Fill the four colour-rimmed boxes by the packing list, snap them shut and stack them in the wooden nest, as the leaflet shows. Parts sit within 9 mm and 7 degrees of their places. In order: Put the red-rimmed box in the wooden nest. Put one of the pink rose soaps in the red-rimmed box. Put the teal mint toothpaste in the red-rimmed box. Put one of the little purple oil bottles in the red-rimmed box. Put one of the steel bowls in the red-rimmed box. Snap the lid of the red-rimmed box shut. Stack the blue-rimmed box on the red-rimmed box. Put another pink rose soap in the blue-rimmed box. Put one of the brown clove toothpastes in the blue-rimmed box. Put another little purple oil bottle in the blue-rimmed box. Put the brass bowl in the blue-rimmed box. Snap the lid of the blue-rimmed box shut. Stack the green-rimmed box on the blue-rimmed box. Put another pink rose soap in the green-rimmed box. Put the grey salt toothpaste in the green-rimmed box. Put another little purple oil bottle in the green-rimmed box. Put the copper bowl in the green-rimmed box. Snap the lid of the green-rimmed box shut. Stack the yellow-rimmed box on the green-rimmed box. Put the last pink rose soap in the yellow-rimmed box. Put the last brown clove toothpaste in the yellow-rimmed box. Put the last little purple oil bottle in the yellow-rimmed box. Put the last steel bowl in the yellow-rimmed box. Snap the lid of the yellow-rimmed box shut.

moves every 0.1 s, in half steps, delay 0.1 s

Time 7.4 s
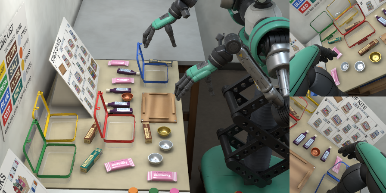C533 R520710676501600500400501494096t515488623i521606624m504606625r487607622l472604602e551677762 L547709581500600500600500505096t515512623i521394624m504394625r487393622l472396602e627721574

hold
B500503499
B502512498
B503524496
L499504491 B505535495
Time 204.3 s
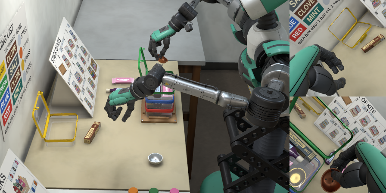C533 R519723673492600499401492486000t515540624i524552625m506553624r490543556l478541551e576680758 L483717561492600503593509465015t515468624i524438625m507438625r490460566l478461559e589682521

R514520454500526502500
R506526478500518500500
Rt501509497m500496499
Rt501507498i499495498m500497499
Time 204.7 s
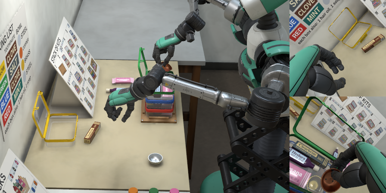C533 R522725661491600500401491505000t515540624i524552625m506553624r490543556l478541551e563677746 L483717561492600503593509465015t515468624i524438625m507438625r490460566l478461559e589682521

hold
R502500500
R502508500
R500524500e498504498
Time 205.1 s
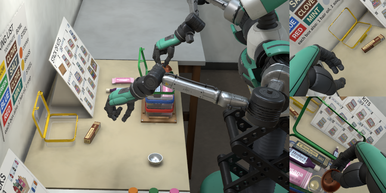C533 R522725661491600500401491506000t515540624i524551625m506553625r490543556l478541551e563677745 L483717561492600503593509465015t515468624i524438625m507438625r490460566l478461559e589682521

R500534500e496510496
R500538500e496514498
R500540500e496514498
R502538500
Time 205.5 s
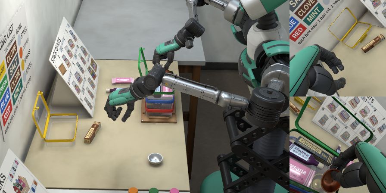C533 R522732661492600500401492506000t515540624i524551625m506553625r490543556l478541551e562679745 L483717561492600503593509465015t515468624i524438625m507438625r490460566l478461559e589682521

R500530500500500502500
R500524500
R502516500t501504498i499498499m500498499
Rt500499500i500499500m500499500
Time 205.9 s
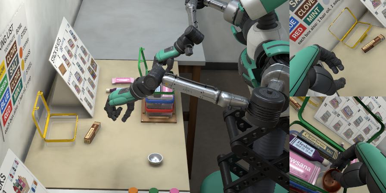C533 R522739661491600500401491506000t515540624i524551625m506553625r490543556l478541551e561682745 L483717561492600503593509465015t515468624i524438625m507438625r490460566l478461559e589682521

R504502500i500501500m500500499
R504498500t500498500m500501499
R500494500t500499500
R496490500t500499500i500501499m500501500
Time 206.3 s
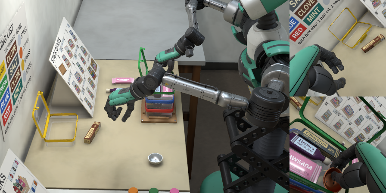C533 R523740661491600500401491506001t515538624i525553626m506555625r490543556l478541551e561682745 L483717561492600503593509465015t515468624i524438625m507438625r490460566l478461559e589682521

R494484500t500495500i500507499m500505500r500499502l500499501
R496478500i500507500r500497503l500499504
R498478500m500504501r500498506l500499503
Ri499502501r500499504l501499505
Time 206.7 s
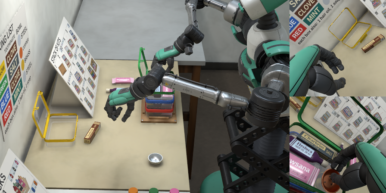C533 R522737661491600500401491506010t515534624i524558625m506559624r490541558l478541553e561681745 L483717561492600503593509465015t515468624i524438625m507438625r490460566l478461559e589682521

Rl501499504
Rr500500502l501499504
Rr500500502l500500502
R500484500r500500502
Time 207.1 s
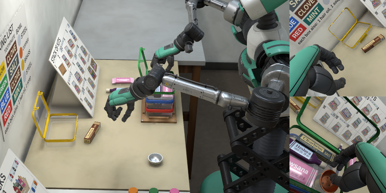C533 R522735661491600500401491506013t515533624i523560626m506561626r490540562l479539558e562681745 L483717561492600503593509465015t515468624i524438625m507438625r490460566l478461559e589682521

R500458500500500498500r500500502l500500501
R500428500i500498499m500499499r500500502e508466500
R500406500500500496500t501505499i500496499m500497499r500500501l501500499e510458500
R496394498t500501500i500499500m500499500r500500501l501500500e510456496 Le500500500
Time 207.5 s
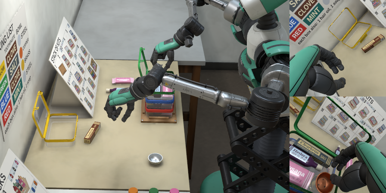C533 R522727661492600500401492506012t515533624i523560625m506560625r490540565l478539560e562677745 L483717561492600503593509465015t515468624i524438625m507438625r490460566l478461559e589682521

R492390496500498496500t500503500i500499500m500498500e508456492
R478398490500498494500t500499501l500500501e500458480
R456408484500498494500m500499500
R434432474t501505498i500497499m500497499r500500499l500500499
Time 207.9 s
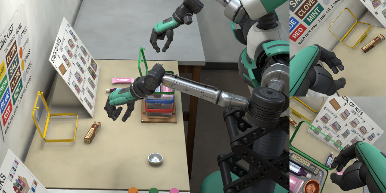C533 R519704660495600501400495505008t515535624i523558625m506558625r490540566l479539560e564668743 L483717561492600503593509465015t515468624i524438625m507438625r490460566l478461559e589682521

R414460468500500496500t500502500i500500501m500501500r500500501l500500499
R404486464500500496500t500504499i500499500m500499500r500500499
R404502464500500496500t499498501m500499501r500500501l500500501e468498440
R422516472t500502501i500495500m500496501
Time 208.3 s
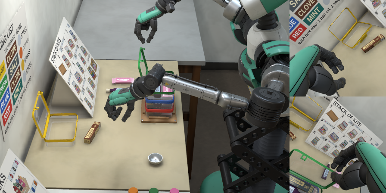C533 R502694654499600501400499504004t515538624i524557625m506557625r490540566l479539559e557665731 L483717561492600503593509465015t515468624i524438625m507438625r490460566l478461559e589682521

R448528482498498500500m500496500
R476558492t500504500i500495500m500495500
R498592498500500502500i500499500m500499500
R520586500t500506498i499497499m500497499r500500499l500500499
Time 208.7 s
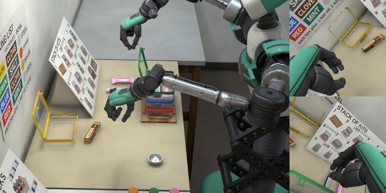C533 R491701649501600500400501503000t515540624i524552626m507552625r490540566l479539560e553667724 L483717561492600503593509465015t515468624i524438625m507438625r490460566l478461559e589681521

R544538498t501510496i499495498m499495497r500500497l501500497
R560498498t501514495i498493497m499493496e512488520
R570484496t500505499i499497499m500497499r500500497l501501497
R572490498t500502500i500498500m500499500r500500497l500500497
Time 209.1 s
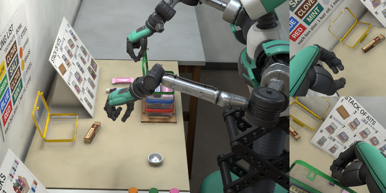C533 R498711649500600500400500503000t515543623i524551625m506550624r490540564l479539557e554670729 L483717561492600503593509465015t515468624i524438625m507438625r490460566l478461559e589682521

R570498498r500500497l500500498
R568510498m500498499r500501498l500501498
R568520496l500501499e506496508
R564532496t500504499
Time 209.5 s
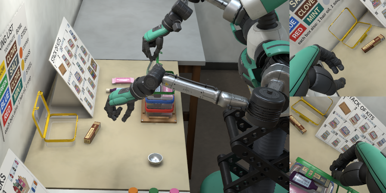C533 R514711648500600500400500503000t515542624i524551626m506551625r490540561l479540555e556669732 L483717561492600503593509465015t515468624i524438625m507438625r490460566l478461559e589682521

R558540498l500500501
R550548498
R542556498
R532554498i499498499r500500501
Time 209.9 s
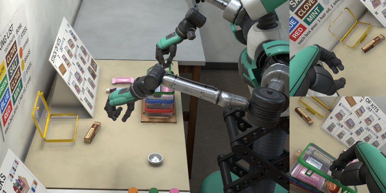C533 R526719648500600500400500504000t515542624i524551626m507551625r490541560l478541555e556671733 L483717561492600503593509465015t515468624i524438625m507438625r490460566l478461559e589682521

R520544500e496510496
R512534500
R506524500m499497499
R504518500
